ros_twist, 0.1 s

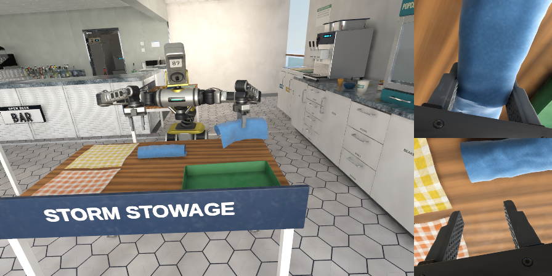R 424 -159 982, 17 3 -98, -18 98 0, 50. L 377 424 983, 0 0 -100, 93 38 0, 49. Base. Camera 1542 385 1377, -92 -12 -38, -11 99 -6

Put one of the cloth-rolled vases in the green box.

right_twist: {linear: {x: 0.000, y: 0.000, z: 0.000}, angular: {x: 0.00, y: 0.00, z: 0.00}}
right_gripper: {position: 0.050}
left_twist: {linear: {x: 0.000, y: 0.000, z: 0.000}, angular: {x: 0.00, y: 0.00, z: 0.00}}
left_gripper: {position: 0.044}
cmd_vel: {linear: {x: 0.013, y: 0.000}, angular: {z: -0.11}}
